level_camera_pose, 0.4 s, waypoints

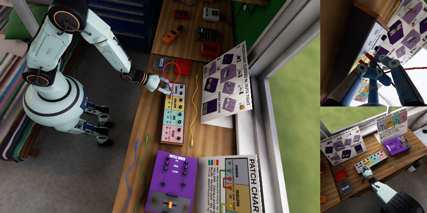R 103 784 472, 87 48 -10, 48 -88 -5, 15, tips 0 28 101, 8 4 148, -8 3 147. Base. Camera 1759, 6 90 42, 100 -6 0
R526696368587548490548412495015t500500500i500500500m500500500 B500500500

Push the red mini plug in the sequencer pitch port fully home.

R525700368587549490548413495005t500500499i494496494m509497494
